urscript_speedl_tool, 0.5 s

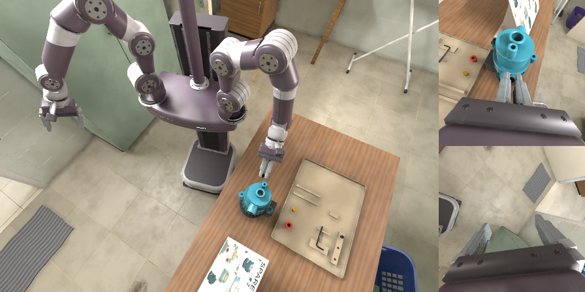R -630 650 423, -36 90 -23, -84 -42 -33, 94. L 159 779 259, -23 71 -67, -94 0 33, 12. Base. Camera 1004, -3 89 45, 100 3 0

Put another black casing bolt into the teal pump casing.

speedl(in_tool([0.001, 0.000, 0.000, 0.00, 0.00, 0.00]), a=5) # right
rq_move(0) # right
speedl(in_tool([0.013, -0.024, 0.030, 0.00, 0.00, 0.00]), a=5) # left
rq_move(255) # left
set_base([0.000, 0.000, 0.000])
